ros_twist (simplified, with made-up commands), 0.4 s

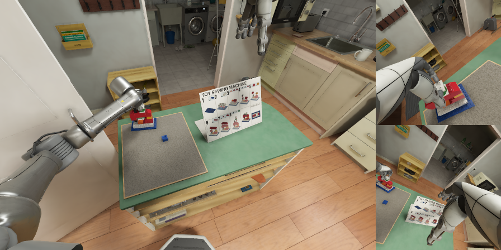R 585 -144 590, 0 0 -100, 99 16 0, 104, tips 9 -10 133, 25 112 135, 6 113 135, -11 113 131. L 787 303 166, 2 -9 -100, -98 -21 0, 14, tips 16 -30 123, 18 -70 124, 7 -49 68, -11 -46 60. Base. Camera 136 4 736, 67 3 -74, 4 -100 0

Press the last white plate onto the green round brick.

right_twist: {linear: {x: 0.000, y: 0.000, z: 0.000}, angular: {x: 0.00, y: 0.00, z: 0.00}}
right_gripper: {position: 0.104}
right_thumb: {thumb_x: 0.000, thumb_y: 0.000, thumb_z: 0.000}
right_index: {index_x: 0.000, index_y: 0.000, index_z: 0.000}
right_middle: {middle_x: 0.000, middle_y: 0.000, middle_z: 0.000}
right_ring: {ring_x: 0.000, ring_y: 0.000, ring_z: 0.000}
left_twist: {linear: {x: 0.004, y: 0.001, z: -0.003}, angular: {x: 0.00, y: 0.00, z: 0.00}}
left_gripper: {position: 0.000}
left_thumb: {thumb_x: 0.000, thumb_y: 0.000, thumb_z: 0.000}
left_index: {index_x: 0.000, index_y: 0.000, index_z: 0.000}
left_middle: {middle_x: 0.000, middle_y: 0.000, middle_z: 0.000}
left_ring: {ring_x: 0.000, ring_y: 0.000, ring_z: 0.000}
cmd_vel: {linear: {x: 0.000, y: 0.000}, angular: {z: 0.000}}
